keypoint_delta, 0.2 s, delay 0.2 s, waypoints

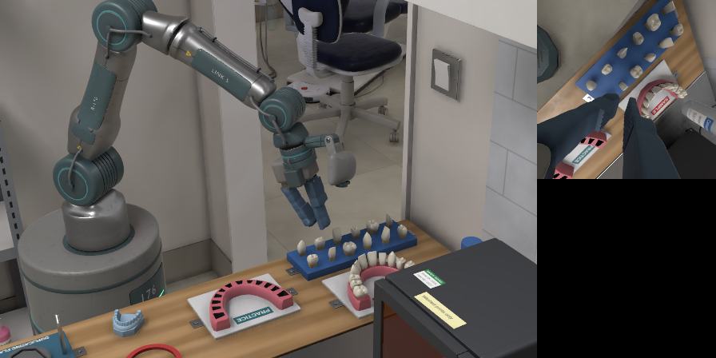R 71 851 1456, 29 95 -15, 80 -32 -51, 13. Camera 958, -2 46 89, 100 4 0

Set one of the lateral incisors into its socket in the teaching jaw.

R545495485456505526435520502
